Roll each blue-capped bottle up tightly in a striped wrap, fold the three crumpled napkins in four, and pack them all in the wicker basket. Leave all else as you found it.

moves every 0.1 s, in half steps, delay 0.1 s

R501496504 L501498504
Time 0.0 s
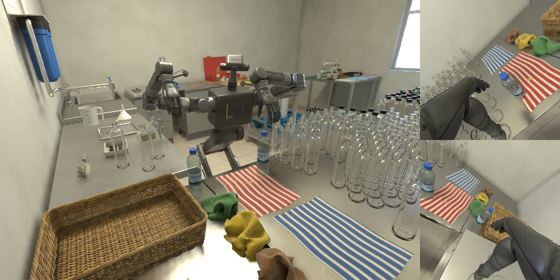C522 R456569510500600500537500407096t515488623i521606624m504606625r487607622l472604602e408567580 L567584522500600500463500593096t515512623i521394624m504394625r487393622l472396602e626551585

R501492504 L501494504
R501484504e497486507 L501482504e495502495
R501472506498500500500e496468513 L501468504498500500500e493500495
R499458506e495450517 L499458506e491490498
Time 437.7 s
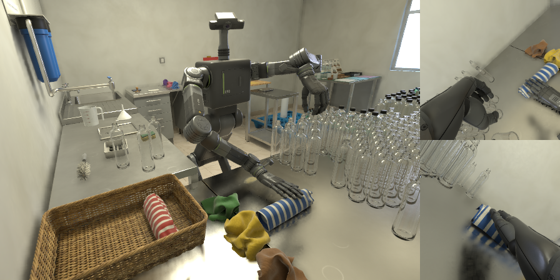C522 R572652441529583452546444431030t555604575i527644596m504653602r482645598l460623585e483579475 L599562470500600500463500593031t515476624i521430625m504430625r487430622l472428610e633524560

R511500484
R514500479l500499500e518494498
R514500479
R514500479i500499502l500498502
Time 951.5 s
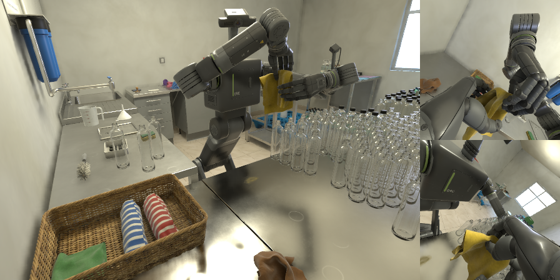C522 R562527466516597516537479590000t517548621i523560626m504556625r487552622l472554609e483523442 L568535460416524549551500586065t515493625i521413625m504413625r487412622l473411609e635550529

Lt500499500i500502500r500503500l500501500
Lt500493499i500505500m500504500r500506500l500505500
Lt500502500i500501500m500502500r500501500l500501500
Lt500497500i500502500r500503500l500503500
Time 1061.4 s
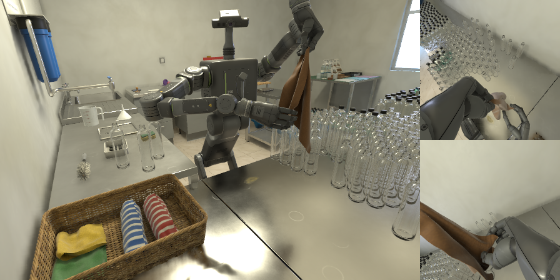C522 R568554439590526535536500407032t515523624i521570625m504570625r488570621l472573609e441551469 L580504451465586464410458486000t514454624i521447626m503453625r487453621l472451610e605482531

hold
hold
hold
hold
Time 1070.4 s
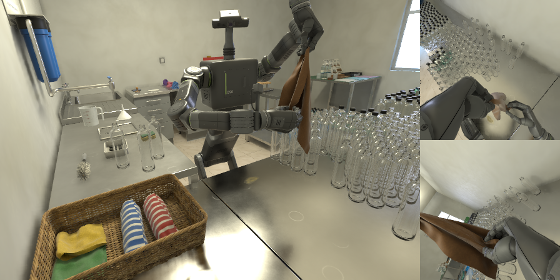C522 R568551439548498588586520454009t515535625i521558626m504559626r488561621l472560609e470559464 L580504451465586464410458486000t514454624i521447626m503453625r487453621l472451610e605482531

Rt500506499i500493499m500494499r500496500l500494500
Rt500505500i500494499m500494500r500496500l500494500
Ri500494499m500495500r500496500l500495500
Rt500507500m500494500r500496500
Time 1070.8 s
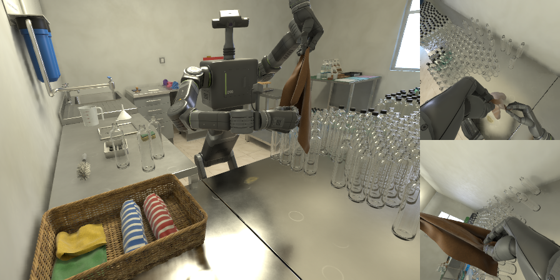C522 R568551439548498588586520454000t515539625i521552626m504552626r488556621l472552610e470559464 L580504451465586464410458486000t514454624i521447626m503453625r487453621l472451610e605482531

Rt500506499i500496499m500497499r500495500
Rt501514495i499492497m501495497r500493500
Rt502528489i498484493m501491495r500495500
Rt504538483i497479490m502488494
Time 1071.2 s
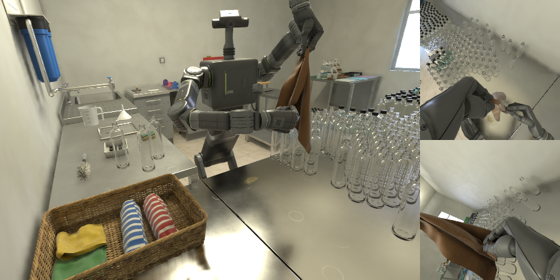C522 R568551439548498588586520454000t515540626i522551626m503550626r487550622l472549610e470559464 L580504451465586464410458486000t514454624i521447626m503453625r487453621l472451610e605482531

hold
Rm503490495
hold
hold
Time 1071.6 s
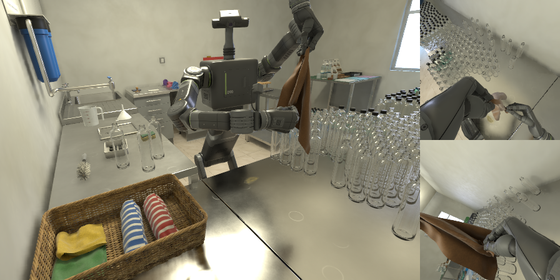C522 R568551439548498588586520454000t515543625i522552626m502548626r488547621l472549610e470559464 L580504451465586464410458486000t514454624i521447626m503453625r487453621l472451610e605482531

hold
hold
hold
hold
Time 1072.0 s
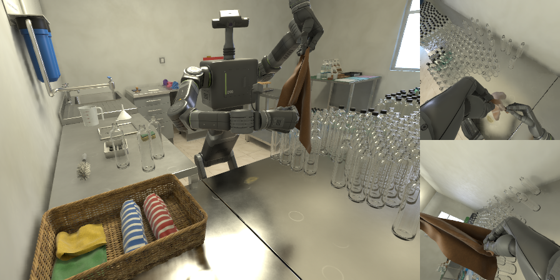C522 R568551439548498588586520454000t515543625i522552626m502548626r488547621l472549610e470559464 L580504451465586464410458486000t514454624i521447626m503453625r487453621l472451610e605482531

hold
hold
hold
hold
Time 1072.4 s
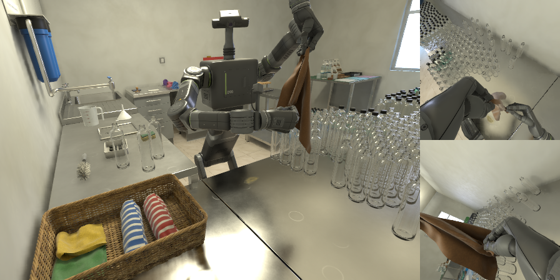C522 R568551439548498588586520454000t515543625i522552626m502548626r488547621l472549610e470559464 L580504451465586464410458486000t514454624i521447626m503453625r487453621l472451610e605482531

hold
hold
hold
hold
R498500500496502503500 L502502502500504498500
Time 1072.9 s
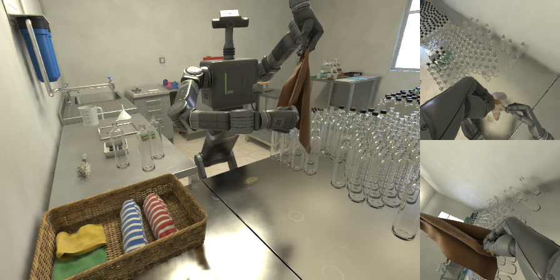C522 R568551439548498588586520454000t515543625i522552626m502548626r488547621l472549610e470559464 L580504451465586464410458486000t514454624i521447626m503453625r487453621l472451610e605482531

R493504497493502506500 L504506501499510496500
R487508495489504508500 L506514499499514494500
R484510491487504509500 L508518498499518494500
R480510490486506511500 L507522496500522492500
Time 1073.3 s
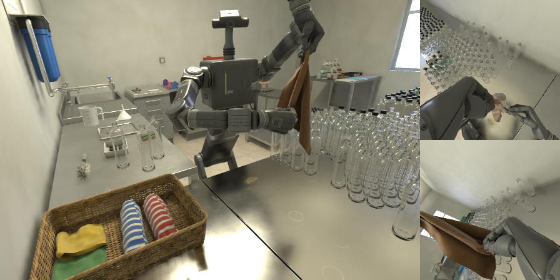C522 R566553438549504587585521451000t515543625i522552626m502548626r488547621l472549610e468558464 L581507451465587466408460493000t514454624i521447626m503453625r487453621l472451610e606483531

R477512488484506511500 L509524496500526490500e517506503
R477510488482508514500 L507526496500526490500
R477508488482508514500 L510526498500526490500
R478504490482508514500 L510526498500526490500
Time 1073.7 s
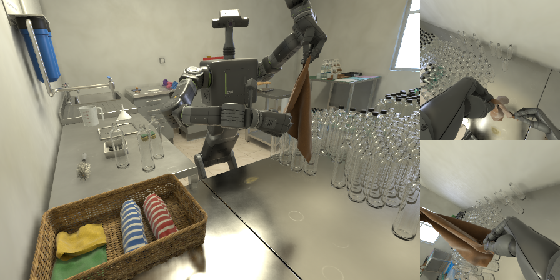C522 R562556434553517583580522445000t515543625i522552626m502548626r488547621l472549610e463556464 L582512449465590473406466509000t514454624i521448626m502453625r487453621l472451610e610484532

R476502491482506514500 L507526496500528490500
R475496489482506514500 L507526496500526490500
R475494489482506514500 L507526496500526490500
R475494489482508512500 L509526496500526490500
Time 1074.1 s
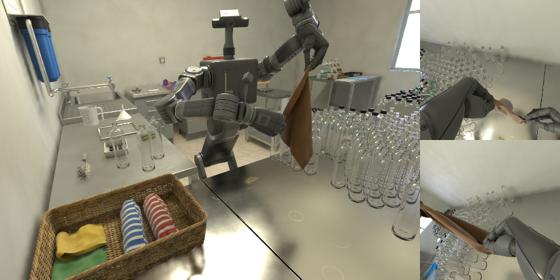C522 R557557431554532578576522438000t515543625i522552626m502548626r488547621l472549610e458552464 L584518448468592479407473526000t513454623i521448626m502452625r487453621l472451610e614487532

R476494491482508512500 L507526496500526490500
R476494491482508514500e476472501 L507526496500528490500
R478492492482506514500 L507526496500528490500
R478494492482506514500 L509526496500526490500
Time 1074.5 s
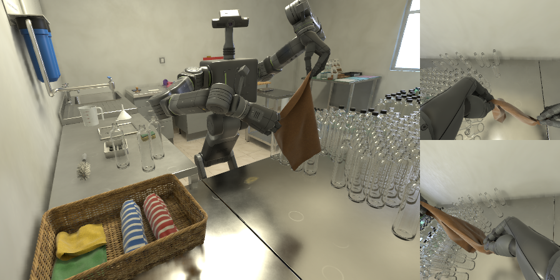C522 R552557428555546570570521432000t515544625i522552626m502548626r488547621l472549610e453548464 L585524447471595485412480543000t513454623i521448626m502452625r487453621l472451610e617490532

R482496493482506514500 L509526496498526490500
R482492493482508514500 L507526496498526490500e513510502
R485490495482508512500 L505526497500526490500e511510502
R485488495482508512500 L507526496500526490500e510512500
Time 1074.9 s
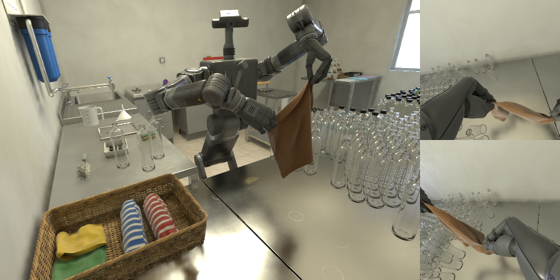C522 R548557426553559561565518426000t515544625i522552626m502548626r488547621l472549610e449543465 L586530446475596490420486559000t513454623i521448626m502452625r487453621l472451610e620492532

R487486496484506513500 L507526496500526490500m503510495
R487486496484506513500 L507526496500526490500
R489486498482506514500 L507526496500528490500
R492486500482506514500 L507526496500528492500
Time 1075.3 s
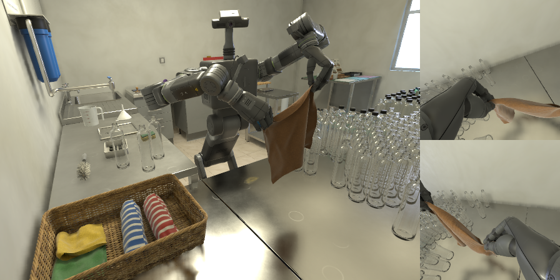C522 R545555424550570552560515421000t515544625i522552626m502548626r488547621l472549610e446539465 L588535444481598494431491572000t515454623i522448626m507450627r487453621l472451610e623495532

R494486501482508514500 L505526497500526492500
R498488500482508514500 L505526497498526490500
R500488502482508512500 L505528497498526490500
R502490502482506514500 L508526498500528490500
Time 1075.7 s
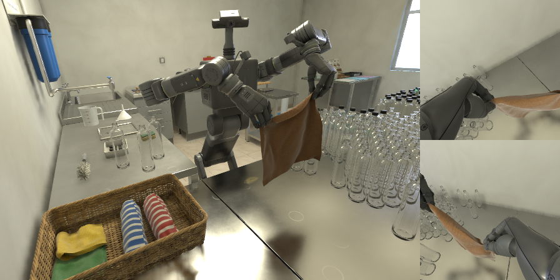C522 R543553423545580540554511417000t515544625i522552626m502548626r488547621l472549610e445535466 L589541443487599497446495584000t516454624i522448626m507451626r487453621l472451610e626499532

R502492502482506514500 L509526496500526490500
R502492502482506514500 L507526496500526490500
R502492502484508511500 L505526497500526490500e508512500
R503492504484506511500 L506524499500524490500e506510499
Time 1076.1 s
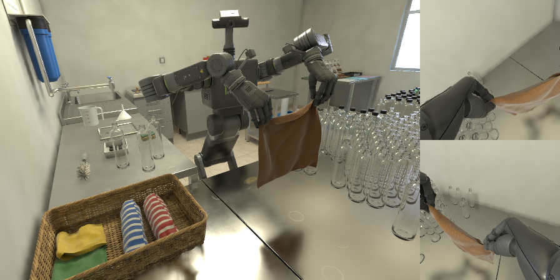C522 R543553422539588528550505413000t515544625i522552626m502548626r488547621l472549610e445532466 L591547442494600500462498592000t515454624i522448626m507451626r487453621l472451610e628503532

R503494504486506511500 L506522499498522492500e509510502
R503496504489504508500 L504518499499518494500e506512499
R503496504491504506500 L504510501499514496500
L502504502
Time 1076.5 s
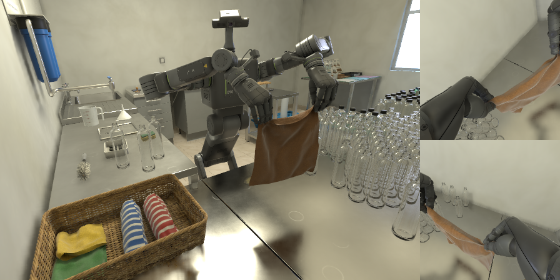C522 R543552422535592519546501411000t515544625i522552626m502548626r488547621l472549610e445530466 L592551441499600500475500597000t516455624i522448626m507451626r487453621l472451610e630504532

hold
hold
hold
hold
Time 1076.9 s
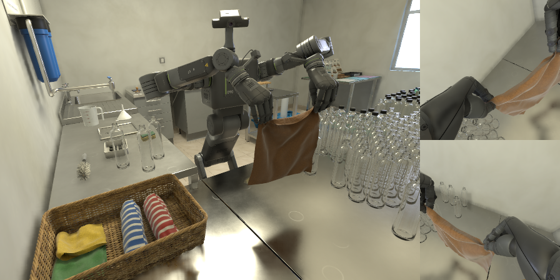C522 R544552422534593517546500411000t515544625i522552626m502548626r488547621l472549610e446530466 L592552441500600500477500597000t516455624i522448626m507451626r487453621l472451610e630505532

hold
hold
hold
hold
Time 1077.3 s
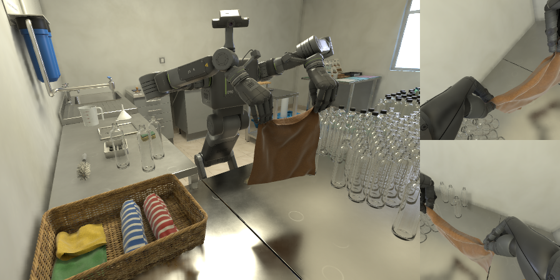C522 R544552422534593517546500411000t515544625i522552626m502548626r488547621l472549610e446530466 L592552441500600500477500597000t516455624i522448626m507451626r487453621l472451610e630505532

hold
hold
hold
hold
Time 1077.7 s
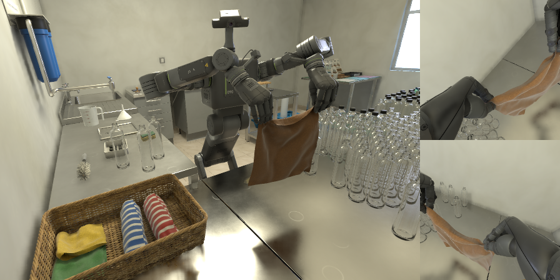C522 R544552422534593517546500411000t515544625i522552626m502548626r488547621l472549610e446530466 L592552441500600500477500597000t516455624i522448626m507451626r487453621l472451610e630505532

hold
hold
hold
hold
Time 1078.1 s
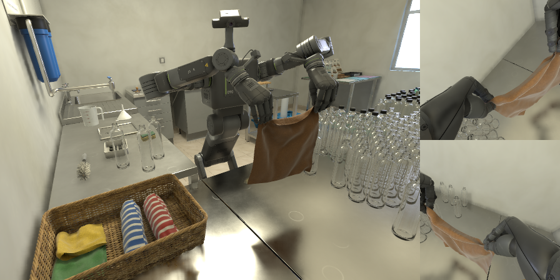C522 R544552422534593517546500411000t515544625i522552626m502548626r488547621l472549610e446530466 L592552441500600500477500597000t516455624i522448626m507451626r487453621l472451610e630505532

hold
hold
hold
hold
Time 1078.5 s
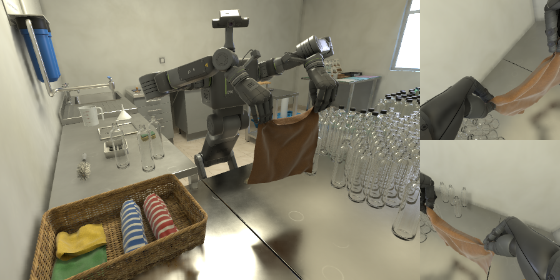C522 R543552422534593517546500411000t515544625i522552626m502548626r488547621l472549610e446530466 L592552441500600500477500597000t516455624i522448626m507451626r487453621l472451610e630505532

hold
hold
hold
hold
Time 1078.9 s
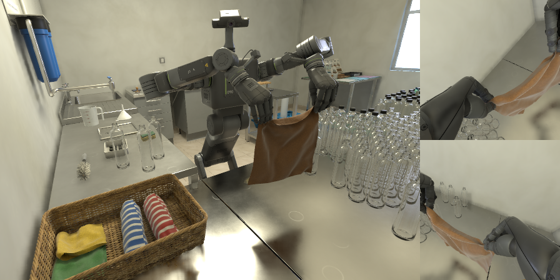C522 R543552422534593517546500411000t515544625i522552626m502548626r488547621l472549610e446530466 L592552441500600500477500597000t516455624i522448626m507451626r487453621l472451610e630505532

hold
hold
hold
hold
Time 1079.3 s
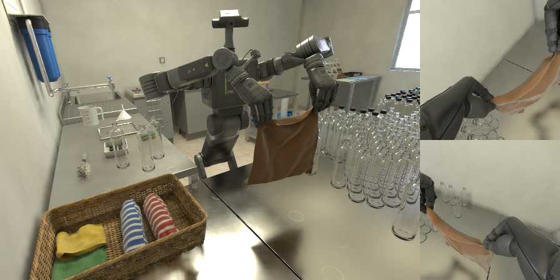C522 R543552422534593517546500411000t515544625i522552626m502548626r488547621l472549610e446530466 L592552441500600500477500597000t516455624i522447626m507451626r487453621l472451610e630505532

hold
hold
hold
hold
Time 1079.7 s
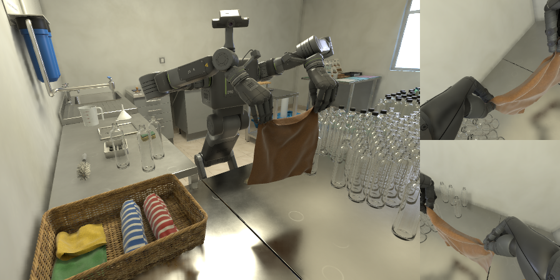C522 R544552422534593517546500411000t515544625i522552626m502548626r488547621l472549610e446530466 L592552441500600500477500597000t516455624i522447626m507451626r487453621l472451610e630505532

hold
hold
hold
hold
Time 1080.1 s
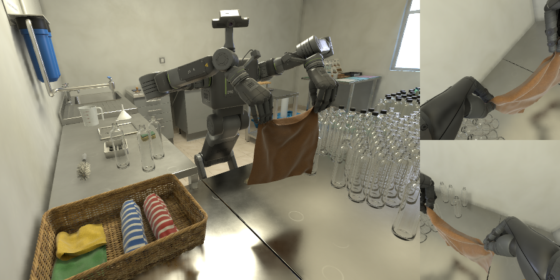C522 R544552422534593517546500411000t515544625i522552626m502548626r488547621l472549610e446530466 L592552441500600500477500597000t516455624i522447626m507451626r487453621l472451610e630505532

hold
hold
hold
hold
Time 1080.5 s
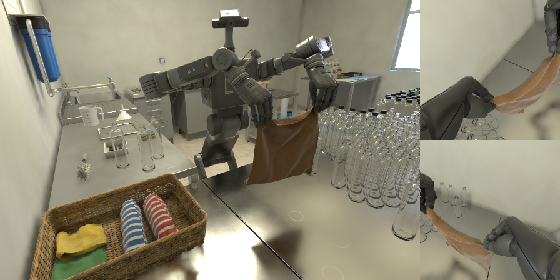C522 R544552422534593517546500411000t515544625i522552626m502548626r488547621l472549610e446530466 L592552441500600500477500597000t516455624i522447626m507451626r487453621l472451610e630505532

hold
Re502490502
R501498504500500502500e500474502
R500496502e495466505
Re493460507
